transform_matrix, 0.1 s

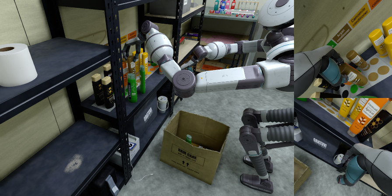R 716 -224 577, -15 0 -99, 99 -1 -15, 51, tips 21 22 153, 30 94 155, 6 94 154. L 1027 149 835, 10 19 -98, -99 3 -10, 33, tips 22 -31 153, 30 -85 155, 5 -84 154. Base. Camera 350 1212 1339, 38 -74 -55, -89 -46 0
right matrix: 0.014 0.988 -0.154 0.716 1.000 -0.014 0.002 -0.224 0.000 -0.154 -0.988 0.577; gripper: 0.051; thumb: 0.021 0.022 0.153; index: 0.030 0.094 0.155; middle: 0.006 0.094 0.154
left matrix: -0.008 -0.995 0.102 1.027 -0.982 0.027 0.188 0.149 -0.189 -0.098 -0.977 0.835; gripper: 0.033; thumb: 0.022 -0.031 0.153; index: 0.030 -0.085 0.155; middle: 0.005 -0.084 0.154
base: 0.000 0.000 0.000

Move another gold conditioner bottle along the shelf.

right matrix: 0.014 0.988 -0.153 0.716 1.000 -0.014 0.002 -0.224 0.000 -0.153 -0.988 0.576; thumb: 0.022 0.022 0.153
left matrix: -0.006 -0.994 0.113 1.044 -0.985 0.025 0.171 0.096 -0.172 -0.111 -0.979 0.829; gripper: 0.018; thumb: 0.024 -0.050 0.148; index: 0.030 -0.073 0.152; middle: 0.006 -0.079 0.152
